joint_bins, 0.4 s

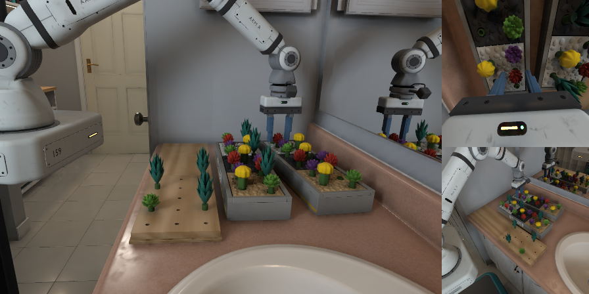R joints -23 54 74 0 51 97, 669 254 80, 0 0 -100, -96 -26 0, 41. Torso joints 554. Base. Camera 577 -630 302, -8 96 -28, 100 9 2

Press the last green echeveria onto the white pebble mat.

128 120 129 128 135 128 95 128 128 128 128
